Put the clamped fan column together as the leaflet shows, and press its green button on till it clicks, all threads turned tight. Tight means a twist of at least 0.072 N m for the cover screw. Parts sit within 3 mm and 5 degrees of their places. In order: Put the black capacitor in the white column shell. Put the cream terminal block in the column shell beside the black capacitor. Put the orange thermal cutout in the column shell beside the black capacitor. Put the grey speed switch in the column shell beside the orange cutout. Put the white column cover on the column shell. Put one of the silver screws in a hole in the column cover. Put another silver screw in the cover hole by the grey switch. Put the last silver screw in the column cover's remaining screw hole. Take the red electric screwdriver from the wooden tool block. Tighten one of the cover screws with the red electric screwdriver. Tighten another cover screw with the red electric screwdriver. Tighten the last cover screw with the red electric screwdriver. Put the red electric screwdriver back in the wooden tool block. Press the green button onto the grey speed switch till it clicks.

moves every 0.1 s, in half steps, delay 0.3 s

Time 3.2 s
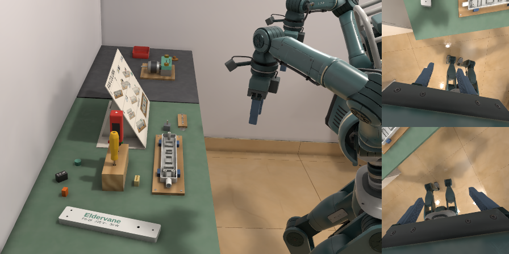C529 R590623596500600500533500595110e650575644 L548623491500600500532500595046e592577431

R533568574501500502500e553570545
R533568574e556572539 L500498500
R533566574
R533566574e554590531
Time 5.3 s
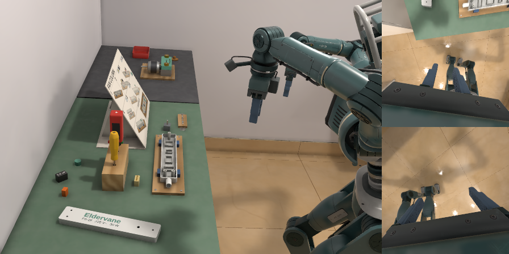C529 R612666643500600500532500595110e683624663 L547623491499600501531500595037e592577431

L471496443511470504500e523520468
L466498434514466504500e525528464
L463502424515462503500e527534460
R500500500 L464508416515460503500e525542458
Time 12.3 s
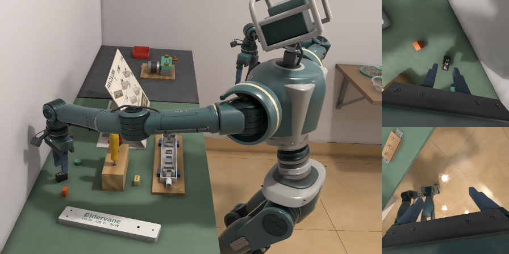C529 R568666663500600500554500584110e642624666 L401702530500600500430500572037e466635495

L497514500
L497528500500500500494
L497534500
L500532500
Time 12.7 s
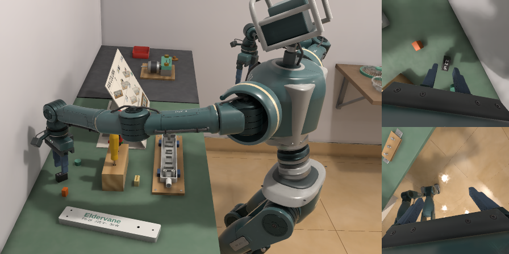C529 R568666663500600500554500584110e642624666 L401702530499600500430499572037e466636495

L500520500
hold
hold
L500500500500500500479
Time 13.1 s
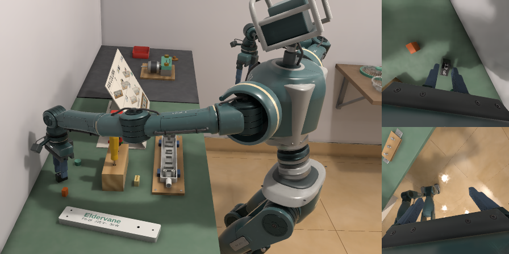C529 R568666663500600500554500584110e642624666 L400709530500600500430500572031e467639497

hold
hold
hold
hold
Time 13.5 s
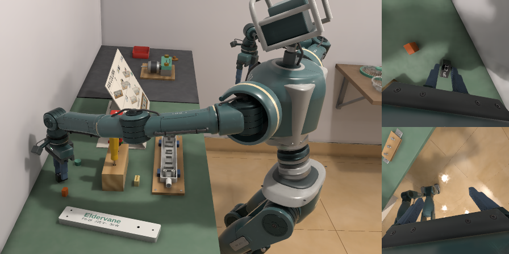C529 R568666663500600500554500584110e642624666 L400709530499600500430499572020e467639497

hold
L503472497500498500500
L511448494500496500500
L534436482500492500500
L560444472500488500500
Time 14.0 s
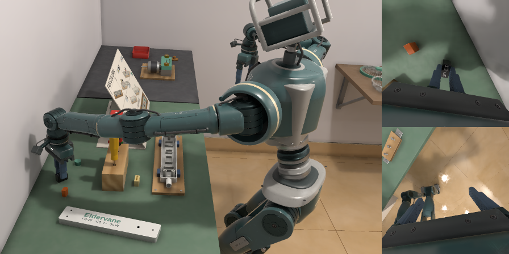C529 R568666663500600500554500584110e642624666 L400708530500600500430500572019e467638496

L577448462500482500500
L586450460502480499500
L588450459502480499500
L589450457500480497500
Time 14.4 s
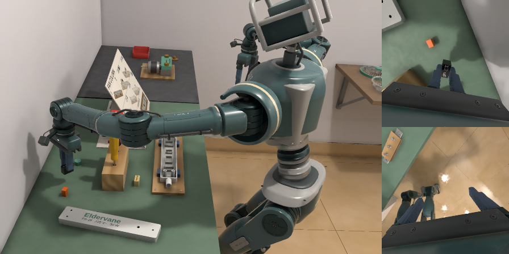C529 R568666663500600500554500584110e642624666 L411695525499600500424499565019e469631477

L589450457500478497500
L589452460500478497500
L594456472499478498500
L599460485499478498500
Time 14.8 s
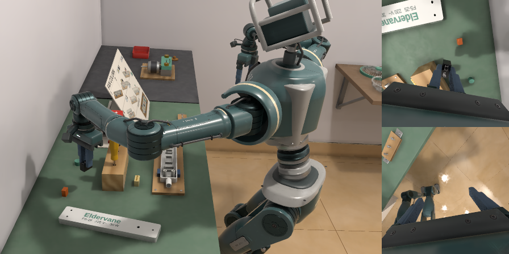C529 R568666663500600500554500584110e642624666 L429685516499600500416499554019e478628458

L600470508500476500500
L598482533502476499500
L591496554500478497500
Re498500501 L583506569500478497500e473494530
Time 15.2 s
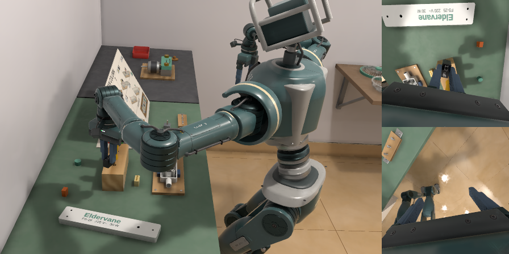C529 R568666663500600500554500584110e642624666 L449677513498600500408498539019e487626447

L577518577500480500500e463492546
L570524582500480500500
L566530583502480499500
L559536584502478499500
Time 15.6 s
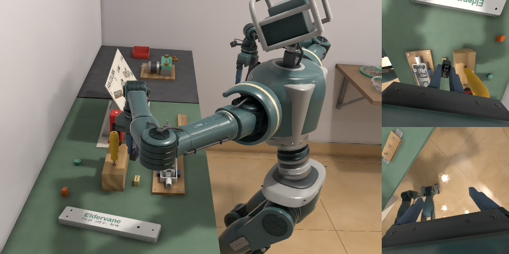C529 R568666663500600500554500584110e642624666 L465678524499600500404499526019e485626450

L556542583502478499500
L554544585502480499500
L553544583500480500500
L551544580500480500500
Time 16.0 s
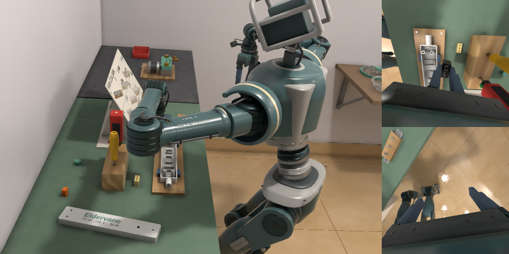C529 R568666663500600500554500584110e642624666 L479685543500600500401500510019e473627469

L538550559501484502500e486524577
L521554535e494524544
L509538514502496499500e500518518
L503516503e500504503
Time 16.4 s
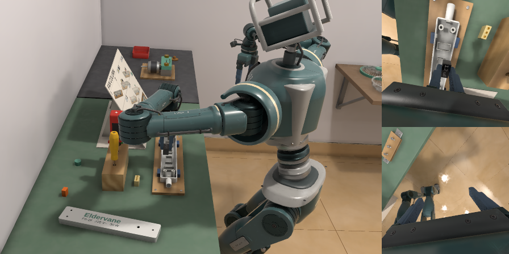C529 R568666663500600500554500584110e642624666 L489695559499600500400499497019e467633488

L500502500e500498500
hold
hold
L499502498
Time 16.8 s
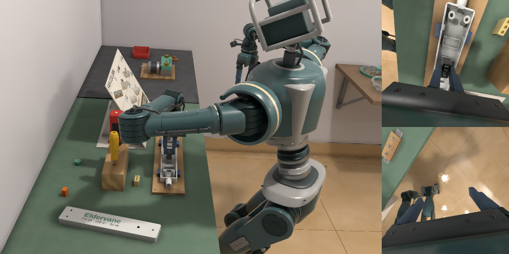C529 R568666663500600500554500584110e642624666 L490700561500600500400500495019e467635490

L500508497500502500500
L500512497
L502510499
L500508500
L500510500
